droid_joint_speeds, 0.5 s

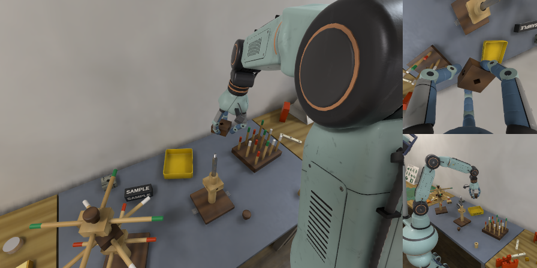R joints 22 9 98 12 61 -62, 448 -144 306, 13 9 -99, 82 56 16, 45, tips 0 -27 147, 30 13 150, -31 13 149. Torso joints 273. Base. Head -29 42. Camera 46 170 730, 65 -35 -67, -48 -88 0

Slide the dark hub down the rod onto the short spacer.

[-0.14, -0.51, 0.41, -0.01, 0.09, -0.14, 0.78, 0.000, 0.000, 0.000, 0.000, 0.000, 0.000, 0.000, 0.000, 0.000, 0.000, 0.000, 0.000, 0.000, 0.00, 0.00]
